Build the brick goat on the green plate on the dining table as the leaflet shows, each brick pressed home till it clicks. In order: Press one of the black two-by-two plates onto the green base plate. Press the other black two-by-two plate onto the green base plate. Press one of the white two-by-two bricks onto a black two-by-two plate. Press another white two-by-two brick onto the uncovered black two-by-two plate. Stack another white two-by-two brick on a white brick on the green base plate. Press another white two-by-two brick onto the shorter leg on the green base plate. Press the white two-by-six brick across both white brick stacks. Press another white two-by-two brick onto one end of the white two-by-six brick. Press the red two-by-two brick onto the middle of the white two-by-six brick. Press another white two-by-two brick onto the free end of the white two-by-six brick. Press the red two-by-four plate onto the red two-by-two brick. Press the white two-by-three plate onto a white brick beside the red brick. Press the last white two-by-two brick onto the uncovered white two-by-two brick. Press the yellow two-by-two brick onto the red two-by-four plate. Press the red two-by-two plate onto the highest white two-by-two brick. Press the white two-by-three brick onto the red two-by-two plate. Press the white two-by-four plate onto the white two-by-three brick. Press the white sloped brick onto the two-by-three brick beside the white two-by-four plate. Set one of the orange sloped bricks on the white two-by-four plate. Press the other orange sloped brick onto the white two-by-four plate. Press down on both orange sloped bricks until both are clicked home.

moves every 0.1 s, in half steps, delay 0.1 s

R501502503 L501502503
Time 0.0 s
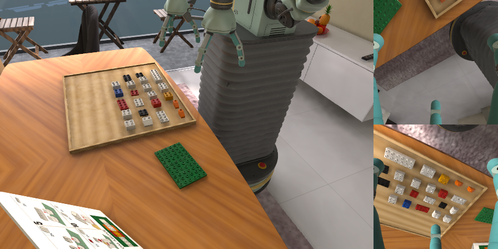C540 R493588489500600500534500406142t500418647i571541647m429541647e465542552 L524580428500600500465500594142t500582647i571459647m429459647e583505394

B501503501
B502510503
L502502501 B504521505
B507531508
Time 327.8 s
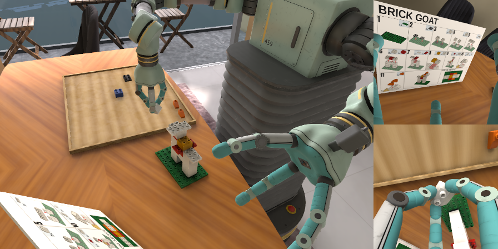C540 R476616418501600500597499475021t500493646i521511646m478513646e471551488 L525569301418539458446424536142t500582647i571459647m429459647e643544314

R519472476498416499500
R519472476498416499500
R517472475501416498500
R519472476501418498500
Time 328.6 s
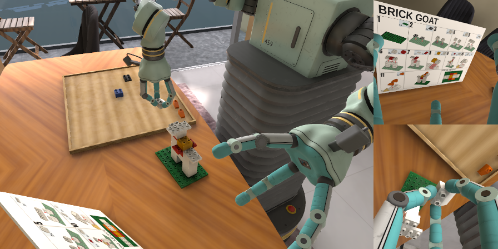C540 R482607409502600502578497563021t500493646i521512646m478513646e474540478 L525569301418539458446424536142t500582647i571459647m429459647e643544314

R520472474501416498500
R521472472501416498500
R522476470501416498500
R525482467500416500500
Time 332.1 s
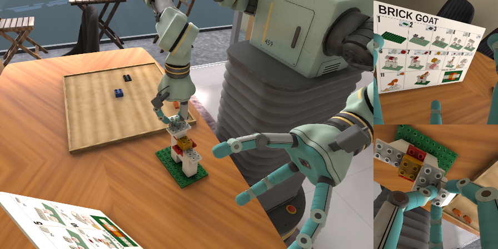C540 R497607387499600503447497585021t500494645i521512646m478514646e483534454 L525569301418539458446424536142t500582647i571459647m429459647e643544313

R501494503
hold
hold
hold
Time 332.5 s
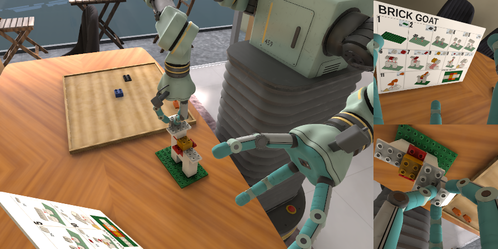C540 R497606387499600503447497585022t500493646i521512646m478513646e483534454 L525569301418539458446424536142t500582647i571459647m429459647e643544313

hold
R500502504499498502500
R499502506
R499504506
R500504504
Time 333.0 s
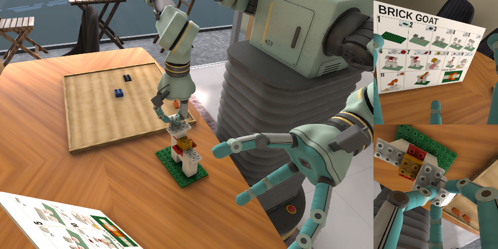C540 R496606388498600503446497584022t500493646i521512646m478513646e483533454 L525569301418539458446424536142t500582647i571459647m429459647e643544313

R501506503
R501508503
R502506501
R503506499
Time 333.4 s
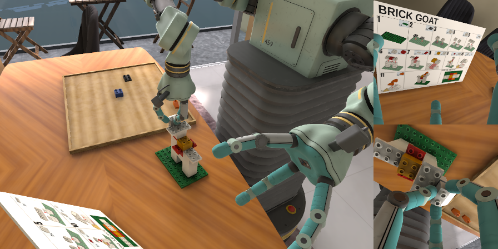C540 R496606388498600503446497584022t500493646i521512646m478513646e483534454 L525569301418539458446424536142t500582647i571459647m429459647e643544313

R504504500
R506504502
R505506504
R503506503
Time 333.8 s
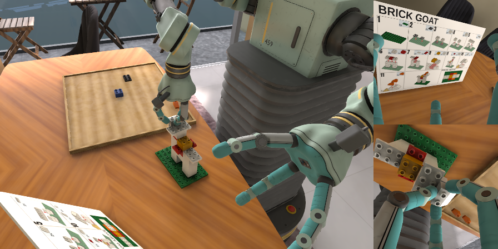C540 R497607387498600503446497584021t500494645i521512646m478513646e483534453 L525569301418539458446424536142t500582647i571459647m429459647e643544313

R501504503
R501502503
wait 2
R501500503
R501498503
R501496503
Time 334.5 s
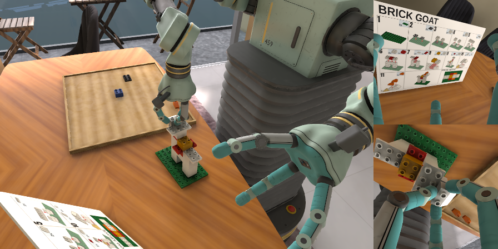C540 R497607387498600503446497584021t500494646i521512646m478513646e483534453 L525569301418539458446424536142t500582647i571459647m429459647e643544313

R501494503t500501499
hold
hold
R500500504
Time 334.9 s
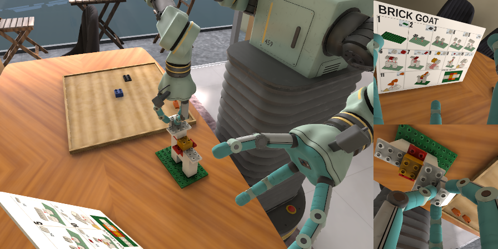C540 R497606387498600503446497584022t500493646i521512646m478513646e483533453 L525569301418539458446424536142t500582647i571459647m429459647e643544313

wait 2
R500502504500498500500
R498502506502498501500
R498504506
R498506504
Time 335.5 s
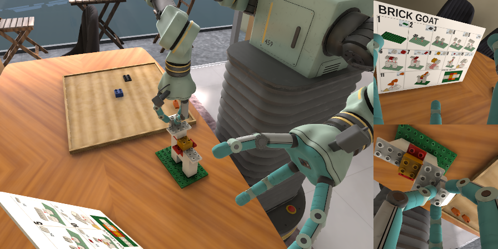C540 R497606388498600503446496584022t500493646i521512646m478513646e483533454 L525569301418539458446424536142t500582647i571459647m429459647e643544313

R501508503
R501508503
R502506501
R503504499
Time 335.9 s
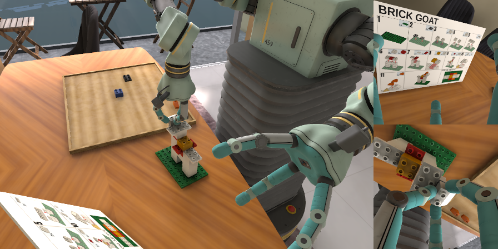C540 R496606388498600504445496584022t500493646i521512646m478513646e483533453 L525569301418539458446424536142t500582647i571459647m429459647e643544313

R504504500
R506506502
hold
R502506505
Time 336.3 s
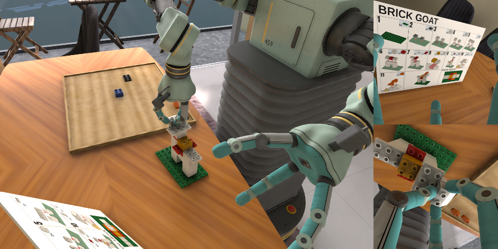C540 R496607387498600504446496584021t500493645i521512646m478513646e484534453 L525569301418539458446424536142t500582647i571459647m429459647e643544313

R500504504
hold
R501502503
hold
hold
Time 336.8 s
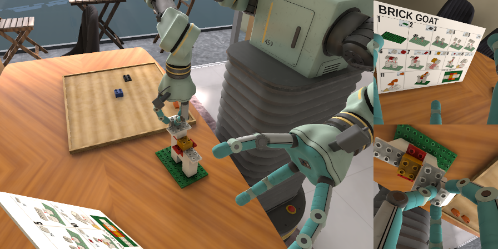C540 R497607388498600504445496584022t500493645i521512646m478513646e484534453 L525569301418539458446424536142t500582647i571459647m429459647e643544313

hold
R501498503
R501496503
R501494503
hold
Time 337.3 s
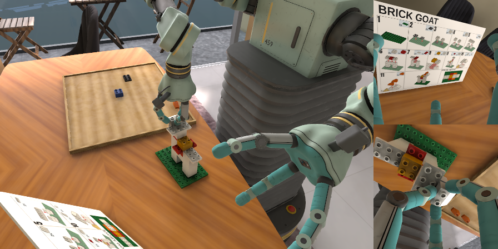C540 R497606387498600504445496584022t500493645i521512646m478513646e484533453 L525569301418539458446424536142t500582647i571459647m429459647e643544313

hold
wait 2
R500502504
R498502506
R498504506501502503500
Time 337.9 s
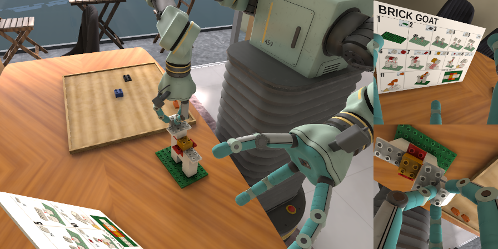C540 R497606388498600504445496584022t500493645i521512646m478513646e484533453 L525569301418539458446424536142t500582647i571459647m429459647e643544313

R500506504
R501506503
R501506503500500500500
R502506501
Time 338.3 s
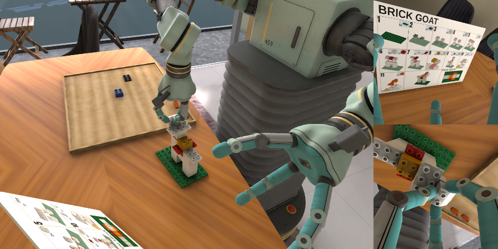C540 R496606388497600504446495584022t500493645i521512646m478513646e484533453 L525569301418539458446424536142t500582647i571459647m429459647e643544313

hold
R504504502
R506504502
R505506504
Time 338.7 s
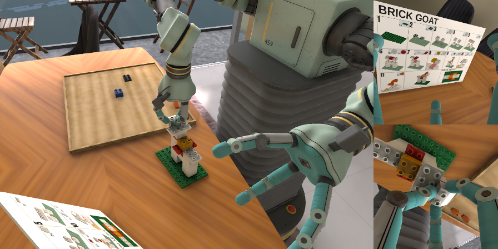C540 R496607388497600504446495584021t500493645i521512646m478513646e484533453 L525569301418539458446424536142t500582647i571459647m429459647e643544313

R503506503
R501504503
R501502503
hold
hold
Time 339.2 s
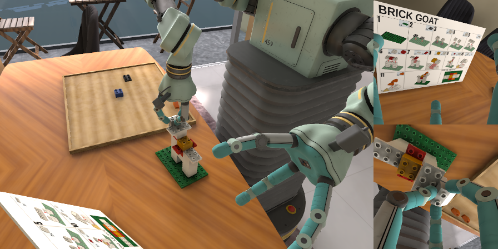C540 R497607388497600504446495584021t500493645i521512646m478513646e484533453 L525569301418539458446424536142t500582647i571459647m429459647e643544313

R501500503
R501498503
R501496503
R501494503
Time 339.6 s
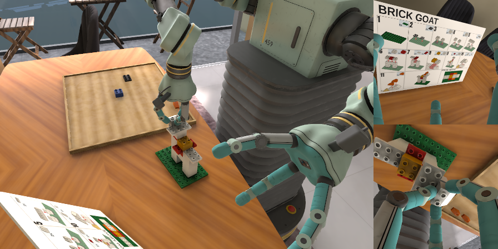C540 R497607388497600504446495584022t500493645i521512646m478513646e484533453 L525569301418539458446424536142t500582647i571459647m429459647e643544313

hold
hold
hold
hold
R499486508
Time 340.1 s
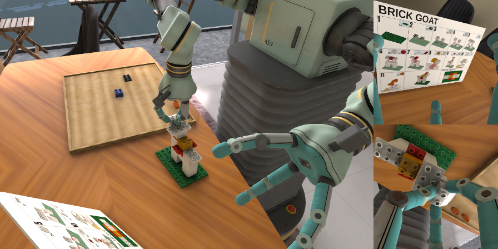C540 R497606388497600504446495584022t500493645i521512646m478513646e484533453 L525569301418539458446424536142t500582647i571459647m429459647e643544313

R494470515
R482462536
R468466560
R453484589
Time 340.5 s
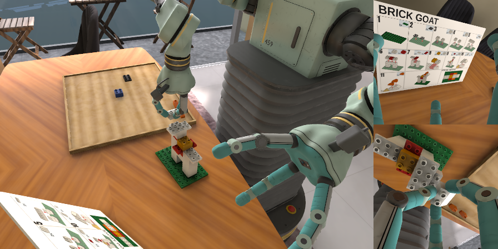C540 R496602389497600504446495584022t500493645i521512646m478513646e484530455 L525569301418539459446424536142t500582647i571459647m429459647e643544313

R444506606
R443538608
R445568603
R450588596499500497500
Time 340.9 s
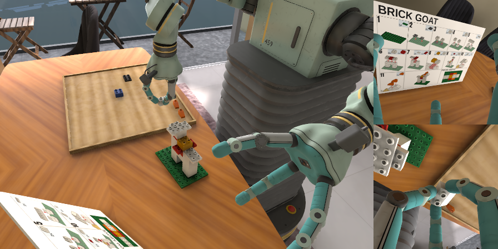C540 R486603406497600504446495584022t500493645i521512646m478513646e478529470 L525569301418539459446424536142t500582647i571459647m429459647e643544313

R452598592
R452600591
R453602589
R460598579
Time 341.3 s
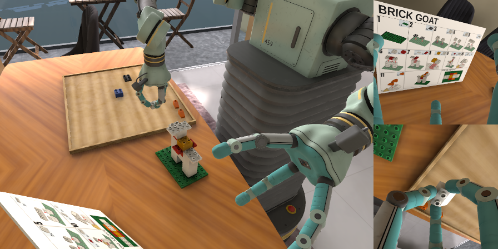C540 R478618420498600503446496584022t500493645i521512646m478513646e473537484 L525569301418539459446424536142t500582647i571459647m429459647e643544314

R465596566
R478586545
R489576526
R497556512
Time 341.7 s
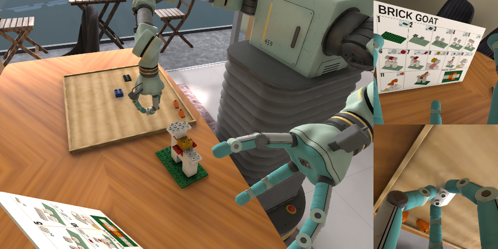C540 R473633430498600503446496584022t500493645i521512646m478513646e471547493 L525569301418539458446424536142t500582647i571459647m429459647e643544314

R498538504
R499524502
R501516503
hold
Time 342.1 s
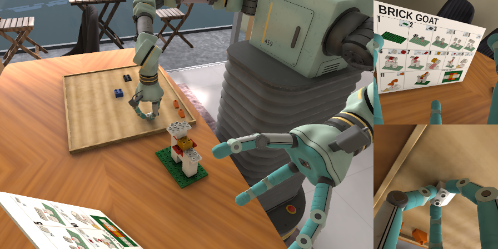C540 R472639431498600503446496584022t500493645i521512646m478513646e471552493 L525569301418539458446424536142t500582647i571459647m429459647e643544314

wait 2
Ri492498497m508498497
Rt500501500i497499499m503499499
Rt500499500i501500500m499500500
Rt500498500i502501500m498501500
Rt500496500i503502500m497502500
Rt500495500i503503500m497503500
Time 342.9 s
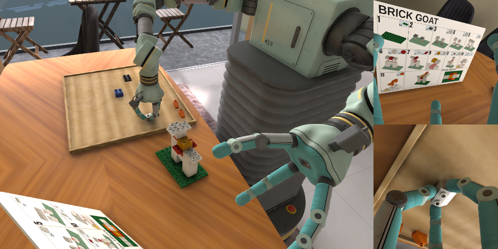C540 R473639431498600503446496584025t500492646i522512646m476513646e471552493 L525569301418539458446424536142t500582647i571459647m429459647e643544314

Rt500485500i505503500m495503500
Rt500487500i502501500m498501500
Rt500490500i499499500m501499500
Rt500496501i496498500m504498500
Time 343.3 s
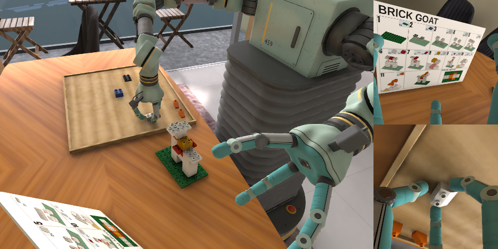C540 R473639431498600503446496584040t500478646i526515646m472516646e471552493 L525569301418539458446424536142t500582647i571459647m429459647e643544314

Rt500498501m505497501
Rm505497501
hold
Rm502499500
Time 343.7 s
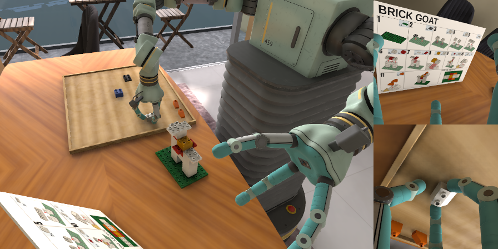C540 R473639431498600503446496584036t500475647i523513646m477513647e471552493 L525569301418539458446424536142t500582647i571459647m429459647e643544314

Ri499499500m502499499
Ri498499500
R501500503498498499500m502499499
R502498505494498498500
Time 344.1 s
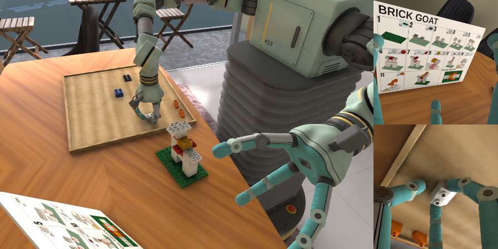C540 R473639431498600503446496584035t500475647i523513647m477512647e471552493 L525569301418539458446424536142t500582647i571459647m429459647e643544314

R501494507493496497500
R501496507493498497500i497499500
Rm503500500
R500500504m503500499
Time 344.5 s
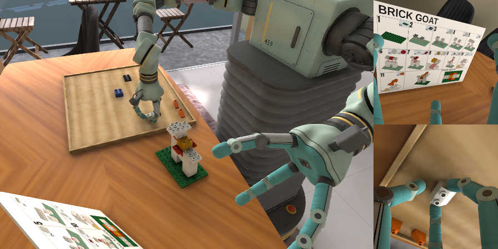C540 R473638431500600500445500583035t500475647i523512647m477512647e471552495 L525569301418539458446424536142t500582647i571459647m429459647e643544314

Ri497500499
hold
hold
Rt500494500i502503499m498503500
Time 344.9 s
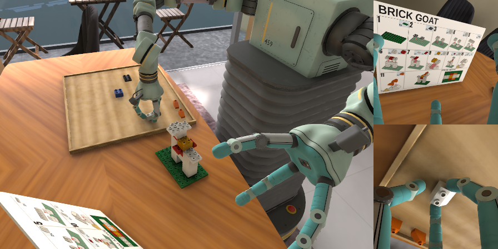C540 R473638431500600499445500583035t500475647i522512647m478512647e471552496 L525569301418539458446424536142t500582647i571459647m429459647e643544314

Ri503504499m497504500
Ri503504499m497504499
Ri503502500m497502500
Ri502500500m498500500
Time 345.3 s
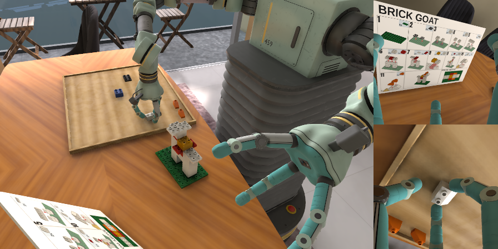C540 R473638431500600499445500583044t500469647i525516646m475516646e471552496 L525569301418539458446424536142t500582647i571459647m429459647e643544314

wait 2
R500502504
R499502506
hold
R499502506
hold
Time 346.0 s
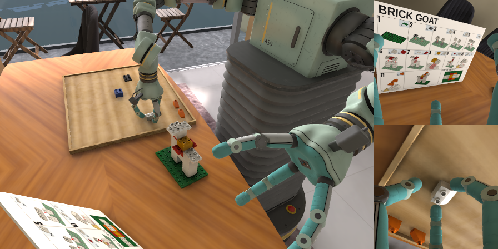C540 R472638432500600499445500583045t500469647i526516646m474516646e471552497 L525569301418539458446424536142t500582647i571459647m429459647e643544314

hold
hold
Rt500504500i497498500m503498500
Rt500505500
Rt500505500i497498500m504497500
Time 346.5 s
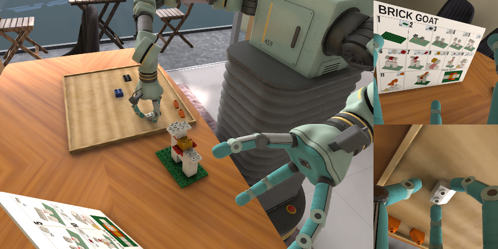C540 R472638432500600499445500583045t500469647i526516646m474516646e471552497 L525569301418539458446424536142t500582647i571459647m429459647e643544314

Rt500505500i497498500m504498500
Rt500505500i497498500m504498500
Rt500505500i496498500m501499500
Rt500505500i501500500m499500500
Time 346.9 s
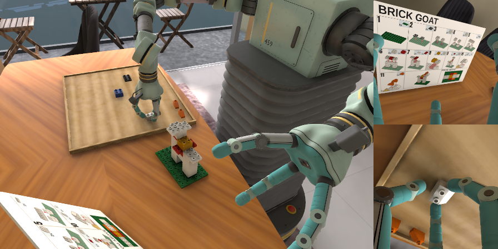C540 R472638432500600499445500583035t500477647i523513646m478513647e471552497 L525569301418539458446424536142t500582647i571459647m429459647e643544314

Rt500505500i501501500
Rt500505500
Rt500505500
Rt500505500
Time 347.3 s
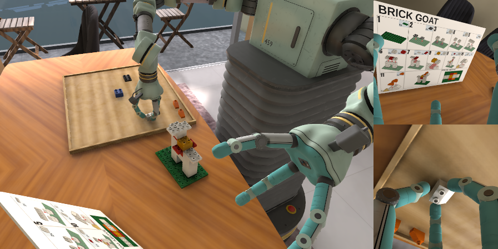C540 R472638432500600499445500583032t500483647i524514647m477513647e471552497 L525569301418539458446424536142t500582647i571459647m429459647e643544314

Rt500505500
Rt500505500
Rt500505500
Rt500505500
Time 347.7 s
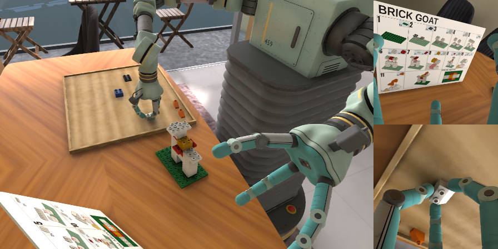C540 R472638432500600499445500583028t500489647i524514647m477513647e471552497 L525569301418539458446424536142t500582647i571459647m429459647e643544314

Rt500505500
Rt500502499i496498499m504498499
Rt500505497i491495497m509495497
Rt500506496i490494496m511494496
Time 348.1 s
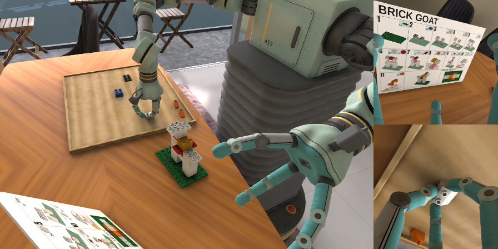C540 R472638432500600499445500583024t500494647i524514647m477513647e471552497 L525569301418539458446424536142t500582647i571459647m429459647e643544314

Ri491495497
Rm509496497
Rt500504498
hold
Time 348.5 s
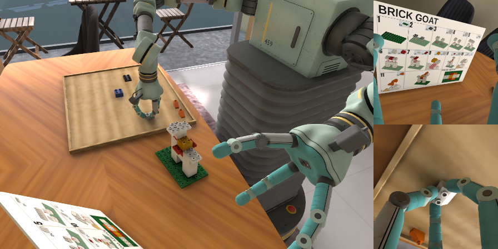C540 R472638432500600499445500583020t500495645i522512646m479511646e471552497 L525569301418539458446424536142t500582647i571459647m429459647e643544314

hold
R501486503
R502468501
R506442492
R513424480
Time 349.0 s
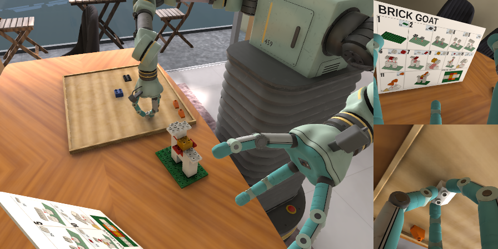C540 R472636432500600499445500583020t500495645i522512646m479511646e471551497 L525569301418539458446424536142t500582647i571459647m429459647e643544314

R524410458502500501500
R536404441
R545404426
R549404416504500502500
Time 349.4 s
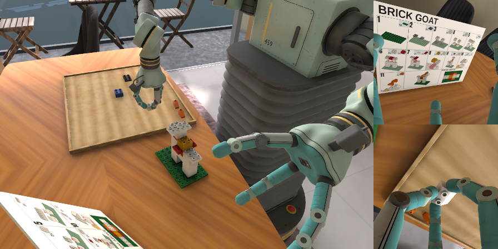C540 R476621425499600500445500583020t500495645i522512646m479511646e472543493 L525569301418539458446424536142t500582647i571459647m429459647e643544314

R550406413
R553410412
R555420406502500501500
R559434403502498501500
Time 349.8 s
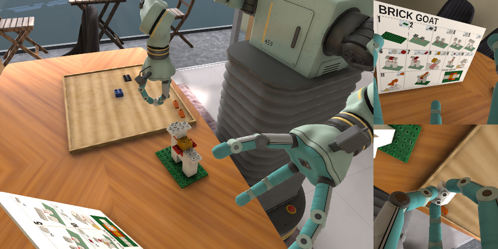C540 R484606411499600502445498583020t500495645i522512646m479511646e474533480 L525569301418539458446424536142t500582647i571459647m429459647e643544314

R558454401
R558476405502500501500
R548500418501500503500
R540516437
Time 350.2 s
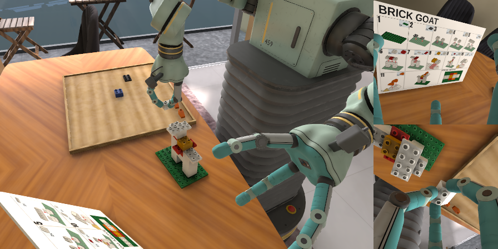C540 R493599395498600503444496583020t500495645i522512646m479511646e480528463 L525569301418539458446424536142t500582647i571459647m429459647e643544313

R525528461
R512530481
hold
R502514501
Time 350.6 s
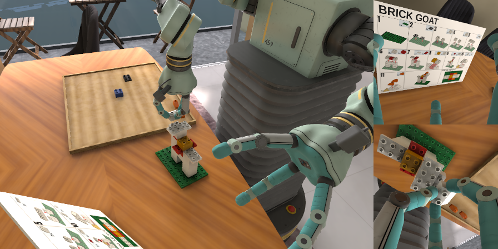C540 R497603388497600504444496583020t500495645i522512646m479511646e484530454 L525569301418539458446424536142t500582647i571459647m429459647e643544313

hold
hold
hold
Rt500503499i490496497
R501502503
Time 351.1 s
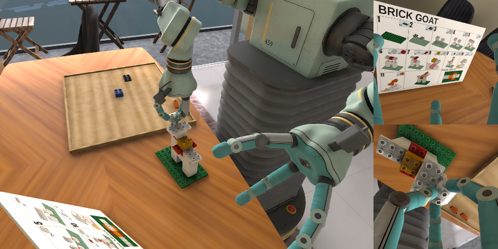C540 R497604388497600503444496583020t500495645i522512646m479511646e484531453 L525569301418539458446424536142t500582647i571459647m429459647e643544313

R501504503502500501500
R501510503
R502516501
R499518502502500501500
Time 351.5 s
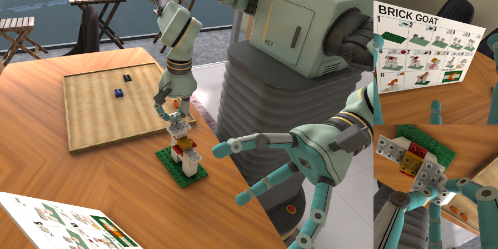C540 R497604388497600504444495583020t500494646i522512647m478511646e484531453 L525569301418539458446424536142t500582647i571459647m429459647e643544313

R499516502
R501510503
R504506502
R504506500
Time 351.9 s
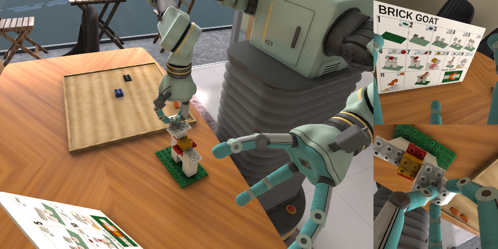C540 R497606387497600505444494583020t500494646i521512647m478511646e484532452 L525569301418539458446424536142t500582647i571459647m429459647e643544313

R506506502
hold
R503506503
hold
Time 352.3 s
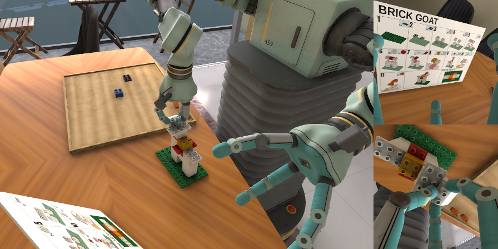C540 R497606387497600505444494583020t500495646i522512647m479511646e485533452 L525569301418539458446424536142t500582647i571459647m429459647e643544313

R501502503
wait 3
Rt500497500i502501500m498501500
hold
hold
Ri502502499m498501499
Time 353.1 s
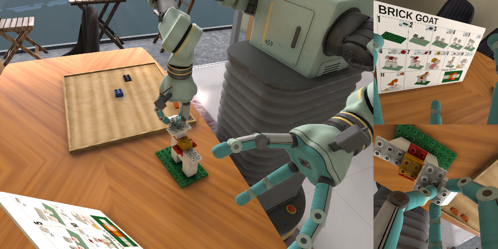C540 R497606387497600505444494583023t500493646i523512647m477512646e485533452 L525569301418539458446424536142t500582647i571459647m429459647e643544313

Rm498502500
Rt500500501i503502500m497502500
Rt500501501
Rt500502500
Rt500502500
Rt500501500
Rt500499500
